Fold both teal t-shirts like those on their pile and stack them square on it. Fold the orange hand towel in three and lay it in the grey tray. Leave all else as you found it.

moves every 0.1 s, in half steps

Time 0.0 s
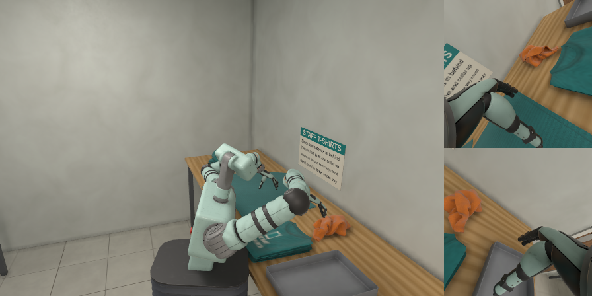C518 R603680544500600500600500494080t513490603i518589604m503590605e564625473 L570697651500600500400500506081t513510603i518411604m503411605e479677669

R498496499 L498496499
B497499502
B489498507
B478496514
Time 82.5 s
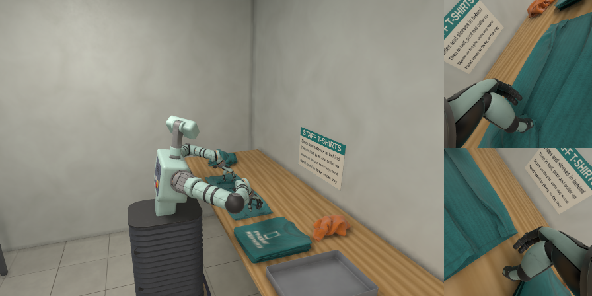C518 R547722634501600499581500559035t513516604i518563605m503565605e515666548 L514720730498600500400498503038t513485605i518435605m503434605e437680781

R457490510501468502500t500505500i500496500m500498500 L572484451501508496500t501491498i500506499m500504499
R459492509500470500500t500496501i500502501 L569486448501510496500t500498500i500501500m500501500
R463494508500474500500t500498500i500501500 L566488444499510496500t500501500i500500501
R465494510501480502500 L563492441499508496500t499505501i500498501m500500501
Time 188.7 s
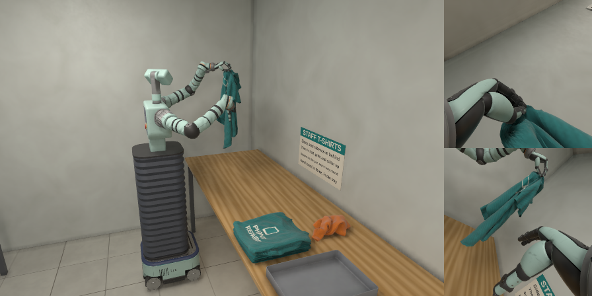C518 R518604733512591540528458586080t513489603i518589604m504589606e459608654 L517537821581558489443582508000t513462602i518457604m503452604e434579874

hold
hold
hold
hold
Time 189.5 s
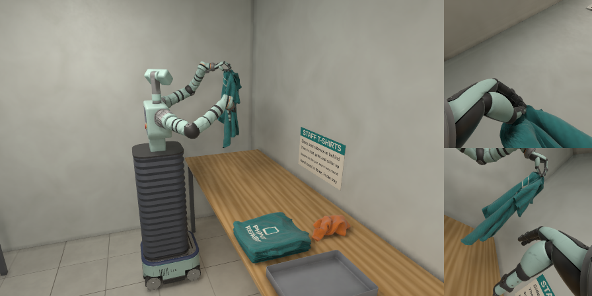C518 R518604733512591540528458586080t513489603i518589604m504589606e459608654 L517537821581558489443582508000t513462602i518457604m503452604e434579874

hold
hold
hold
hold
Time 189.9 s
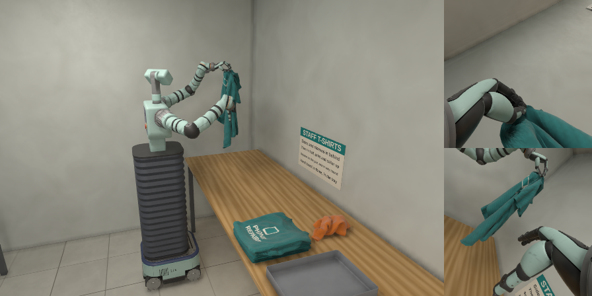C518 R518604733512591540528458586080t513489603i518589604m504589606e459608654 L517537821581558489443582508000t513462602i518457604m503452604e434579874

hold
hold
hold
R495488505499500504500 L494496502500502500500
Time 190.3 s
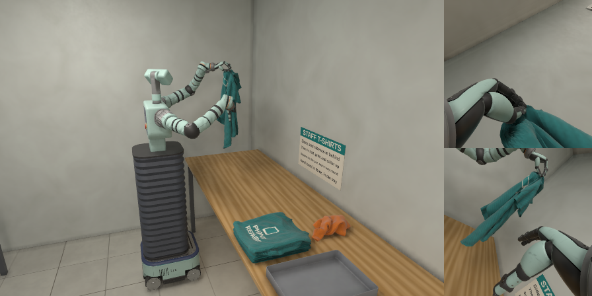C518 R518604733512591540528458586080t513489603i518589604m504589606e459608654 L517537821581558489443582508000t513462602i518457604m503452604e434579874

R494478510499500511500 L492496500500508500500
R494468516498500517500t500505501i500497501m500499500 L488498501500512500500
R495462520500500523500t500502501i500498501m500498500 L486498502500516500500
R494462524501502525500t500507502i500495502m500496500 L486496502499518498500
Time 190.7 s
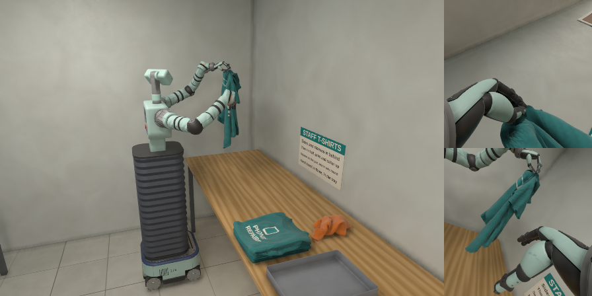C518 R517598736498592540534463586080t513492604i518586605m504588606e463604657 L515537821579558481444582514000t513462602i518457604m503452604e433580875

R494462524501502525500t500501500i500499500m500498500 L486496502499518498500
R494462522501502525500m500499500 L485498500500520500500
R493462521503504524500t500499500i500501500m500499500 L485496498500520500500
R493462521505504526500t500503501 L485496498500520500500
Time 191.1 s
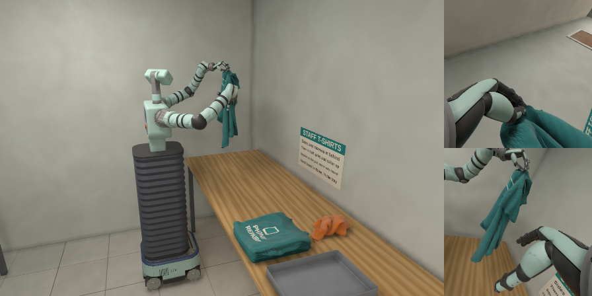C518 R516590741481589541543470585078t513493604i518583606m504586606e469598662 L512537820576558469447582522000t513462602i518457604m503452604e432582878

R494464522505504526500t500501500m500498500 L485498498500520500500
R494466524504504524500t500504501m500499500 L487496497500520500500
R494466524504504524500t500509501i500497501m500498500 L487498499500522500500
R494466524507506525500t500500499i500498500m500498500 L485498500499522498500
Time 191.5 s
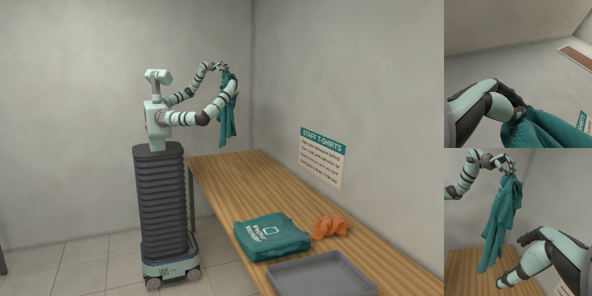C518 R515583746467583544549476583074t513498605i518584606m504585605e473594668 L510537819571558459450582529000t513462602i518457604m503452604e432585879

R492466525507506525500t500500499i500499499m500497500 L485496498500522500500
R492466523507506525500i500500499 L484496496500522500500
R492466523509508525500t499500500i500502499m500497500e517498522 L486498495500522500500
R494468524511508524500t500501500e520508526 L487498497500524500500
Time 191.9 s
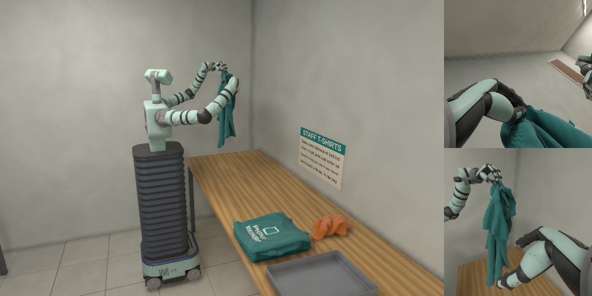C518 R514575752452571552559482579069t513498605i517579607m504581605e476592672 L507537818561558446457582538000t513462602i518457604m503453604e433587878

R494470524511508524500t500502500i500503498m500497500e520510526 L487496497500524500500
R492468525511508524500t500506501i500505499m500499500e517514524 L487496497500524500500
R493470527511510524500t500501500i500506498m500498500e514512521 L484496496500524500500
R493472527511510524500t500501500i500500499m500498500e515516523 L484498496500524500500
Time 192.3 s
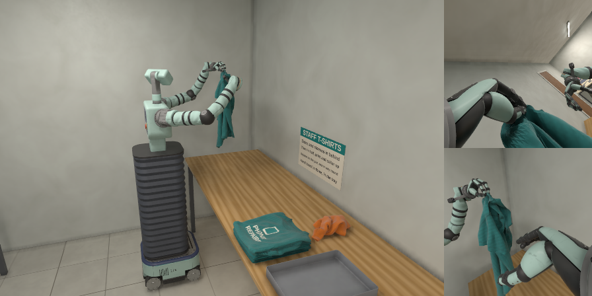C518 R513569758444557560567489573066t513502605i517582606m504579605e479595677 L505537817550558436465582546000t513462602i518457604m503453604e436589875

R493470527513510523500i500495499m499500500e515516523 L484496496500524500500
R493470527515510523500t500505500i500501500m500498500 L484496496500526500500
R493470529514510521500t500501500i501507498 L484496496500526500500
R493472529514510521500t500502500i501502499m500496500 L486498494500526500500
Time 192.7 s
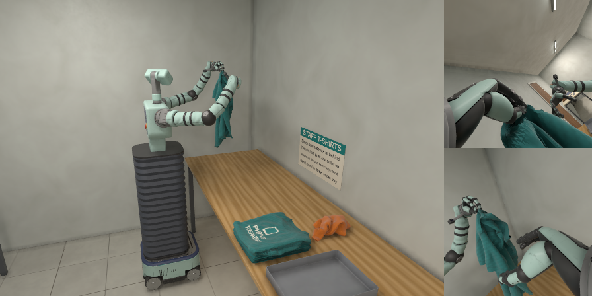C518 R512562764440540569574494567064t513504605i518583606m504577605e481596680 L502537815537558427474582552000t513462602i518456604m503453604e439589871

R492472529517512522500t500502500i500493499m500495500 L486498494500526500500
R492472529517512522500i500494499 L484496496500526500500
R493474529516512520500t500503500 L484496496500526500500
R494480522513510515500t500500499i500504499 L488496495500520500500e517492470
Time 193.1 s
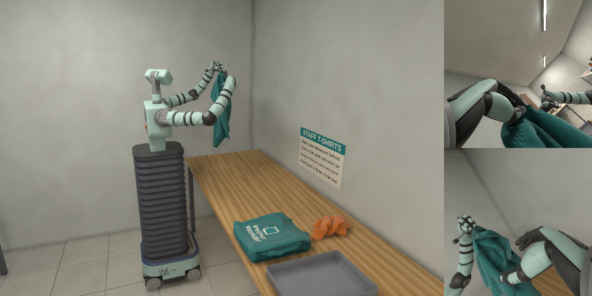C518 R511556771442522578580499560055t513506605i518575606m503573605e482597681 L499537814522558421485582556000t513462602i518456604m503453604e442587866

R494486514508506508500t500508499i500501500m500496499 L491498496500514500500e514496475
R496492507t500501500i500499500m500499500 Le507496488
R497498503501502502500i500497500
Ri500497499
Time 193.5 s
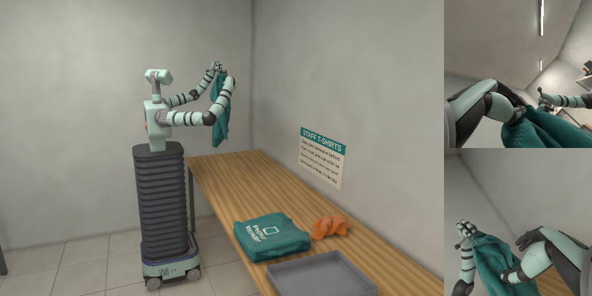C518 R511555772443518580581500558053t513508605i518575606m503571605e482597681 L498537813518558420487582556000t513462602i518456604m503453604e444587863

Ri500497500m500501500
Rt500499500
hold
Ri500499500
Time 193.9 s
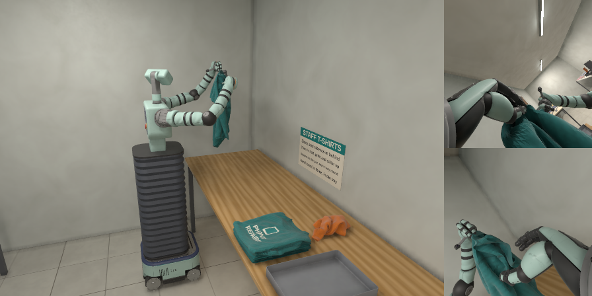C518 R511555772443518580581500558053t513507605i518573606m503572605e482597681 L498537814518558420487582556000t513462602i518456604m503453604e444587863

hold
hold
hold
hold
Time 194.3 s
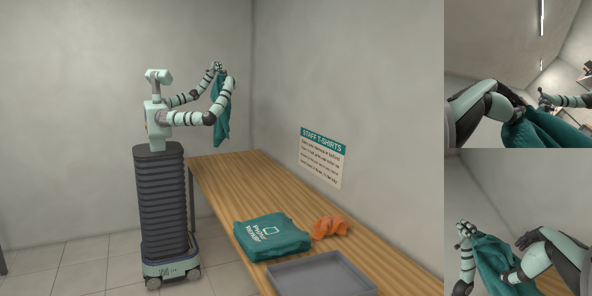C518 R511555772443518580581500558053t513507605i518572605m503572605e482597681 L498537814518558420487582556000t513462602i518456604m503453604e444587863

hold
hold
hold
hold
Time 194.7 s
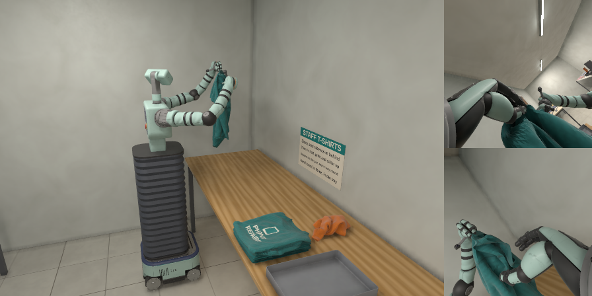C518 R511555772443518580581500558053t513507605i518572605m503572605e482597681 L498537814518558420487582556000t513462602i518456604m503453604e444587863

hold
hold
hold
R503506503502496499500
R510520508502492499500
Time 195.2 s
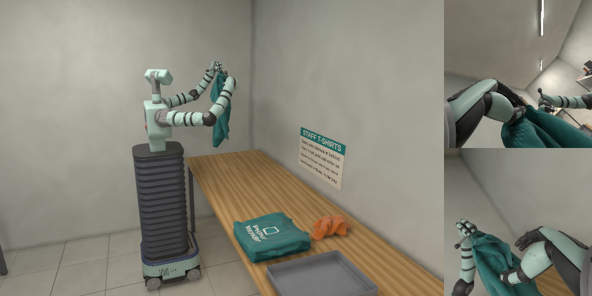C518 R512557773441518579580499560053t513507605i518572605m503572605e482598682 L498537813518558420487582556000t513462602i518456604m503453604e444587863

R518534512501488502500
R523544516501486502500
R524546520502486499500
R523546525502486499500e517540553
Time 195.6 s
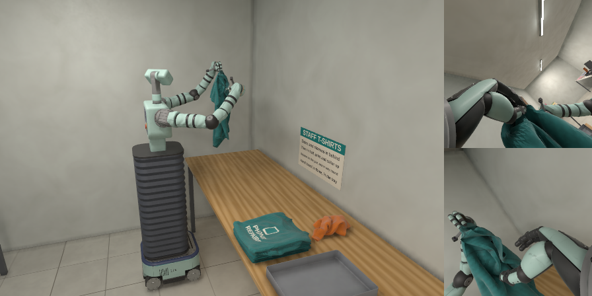C518 R518567776433516572573499568053t513507605i518572605m503572605e485604688 L498537814518558420487582556000t513462602i518456604m503453604e444587863

R520546528501486502500e515536556
R518546528501488502500e514532558
R516546529502488501500e510534559
R515544531502488501500e509520556
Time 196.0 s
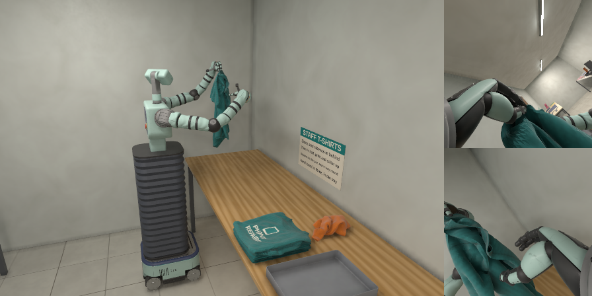C518 R523578783425514565566500575053t513507605i518572605m503572605e488612701 L498537814518558420487582556000t513462602i518456604m503453604e444587863

R516542535501490502500e503518557
R515540537501492502500e503516562
R511540540503492503500e503512562
R508538543503492503500e500506560
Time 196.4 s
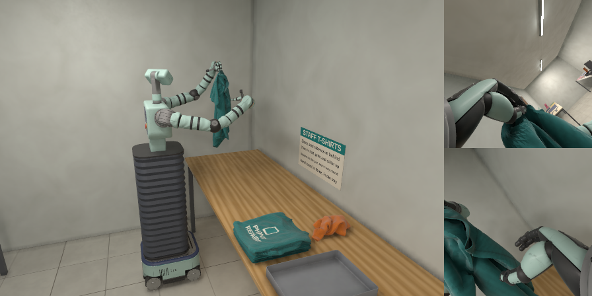C518 R526588791421511560560500580053t513507605i518572605m503572605e488616713 L498537814518558420487582556000t513462602i518456604m503453604e444587863

R506534544501492502500t500505500i500497500m500498500e498496559
R503530547501494502500t500501500i500499500m500499500
R497528551502494501500t500504500i500498500m500498500
R493524550t500499500i500501500m500501500e495492557
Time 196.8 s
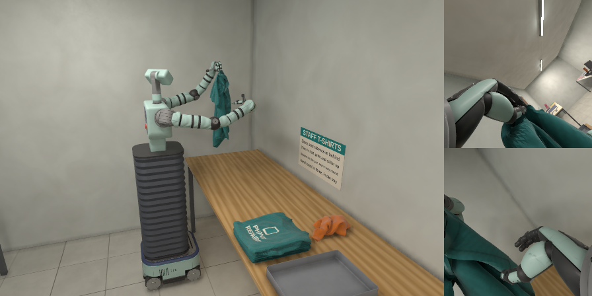C518 R527595802417509555555499583048t513509605i517570605m503571605e488615726 L498537814518558420487582556000t513462602i518456604m503453604e444587863

R480516547500496500500m500501500e488504547
R467510545t500498500m500501500e491516527
R454506538500498500500
R450502528
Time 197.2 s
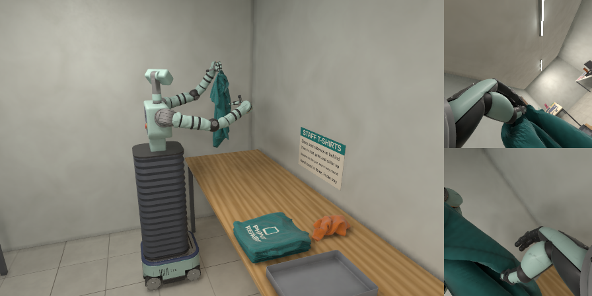C518 R521597811416509553554500584050t513508605i518571605m503572605e486620732 L498537814518557420487582556000t513462602i518456604m503453604e444587863

R460500519
R472498510
hold
R494498500
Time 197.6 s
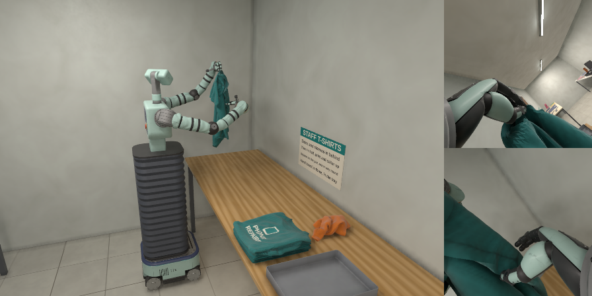C518 R515598814416509553554500584051t513508605i518571605m503572605e484625731 L498537814518558420487582556000t513462602i518456604m503453604e444587863

hold
hold
hold
R497496497
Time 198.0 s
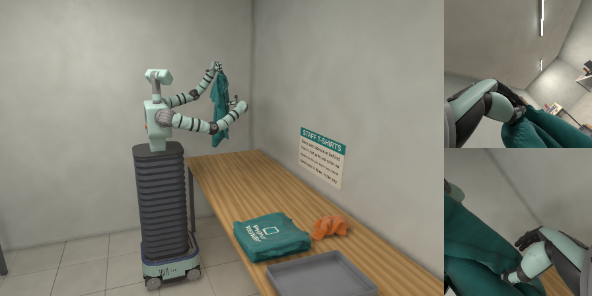C518 R515598814416508553554500584051t513508605i518571605m503572605e484625731 L498537814518558420487582556000t513462602i518456604m503453604e444587863

R499496496
R498496494
hold
hold
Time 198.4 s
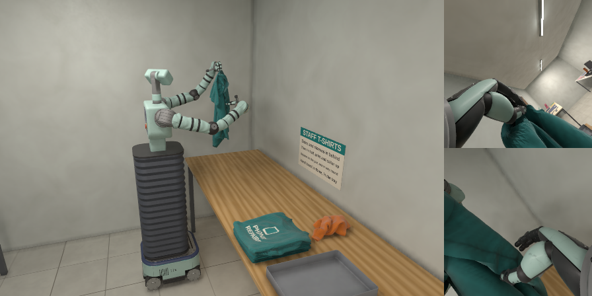C518 R515598814416508553554500584051t513508605i518571605m503572605e484625731 L498537814518558420487582556000t513462602i518456604m503453604e444587863

hold
hold
hold
hold
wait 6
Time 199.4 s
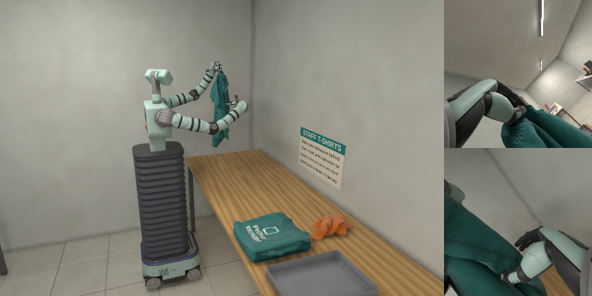C518 R515598814416509553554500584051t513508605i518571605m503572605e484625731 L498537814518558420487582556000t513462602i518456604m503453604e444587863

R494498502t500502500i500497500m500497500
R490498503t500504500i500498500m500498500
R488498503t500502500m500498500
R489498505t500504500i500495500m500495500
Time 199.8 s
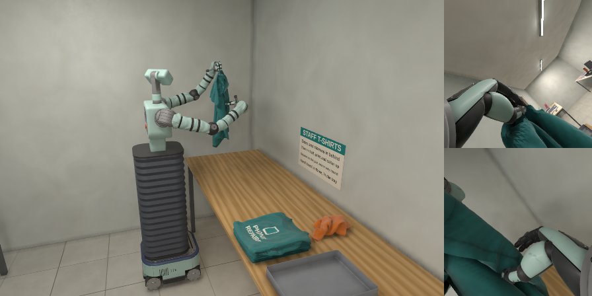C518 R514598815416509553554500584046t513510605i517569605m504569605e484626731 L498537814518558420487582556000t513462602i518456604m503453604e444587863

R489498505t500504500
R488498503t500504500i500495500m500495500
Rt500504500i500497500m500496500
R496496499t500507499i500495499m500497499
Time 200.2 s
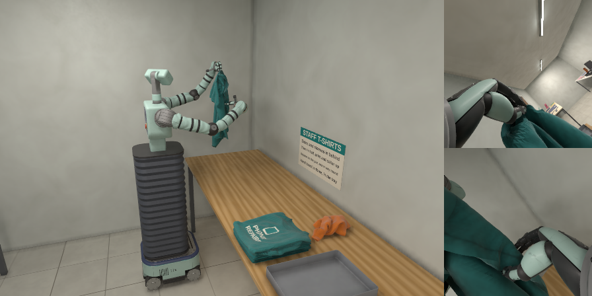C518 R513598816416509553554500584036t513515605i517564606m504563605e484627731 L498537814518558420487582556000t513462602i518456604m503453604e444587863

Rt501515497i500489498m500495499
Rt501522494i500485496m500492498
R498498499t501519495i500487497m500492498
Rt501513496i500491498m500493499
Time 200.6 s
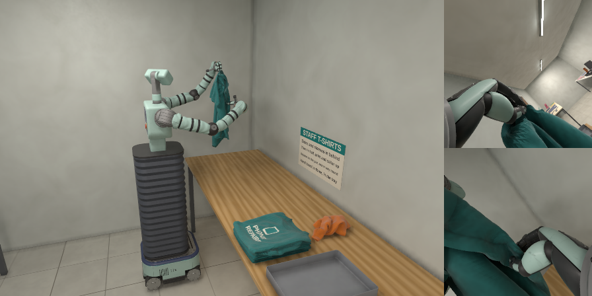C518 R513598816416509553554500584004t514535600i517549602m504555603e484626732 L498537814518558420487582556000t513462602i518456604m503453604e444587863

Ri500494499m500494499
R498496499t500505499i500495499m500495500
Rt501506498i500493498m500495499
Ri499493499m500497500
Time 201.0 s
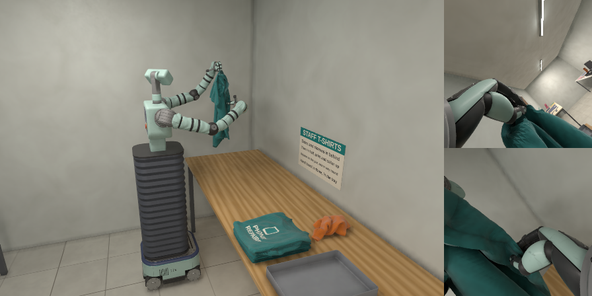C518 R513598816416509553554500584001t514535601i517548604m504550603e484626732 L498537814518558420487582556000t513462602i518456604m503453604e444587863

Rt500507498m500497500
Rt500509497i499491497m500496499
Rt501511496i500490496m500495499
R498498501t501512496i500489496
hold
Rt501512495m500495499
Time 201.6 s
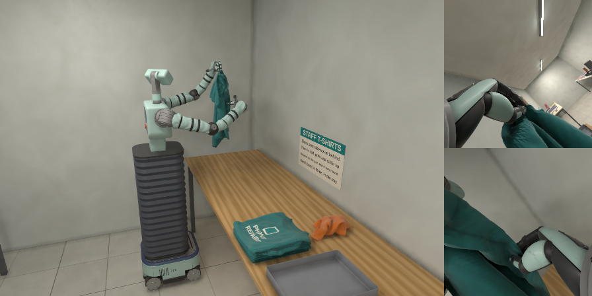C518 R513598816416508553554500584000t514536602i518548605m503547604e484626732 L498537814518558420487582556000t513462602i518456604m503453604e444587863

Rt501513494i499487495
hold
Rt501514494i499486495m501495498
hold
Rm501495498
Ri499486494m500494498
Rt501515493
Rt501516493
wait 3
R496496499
hold
hold
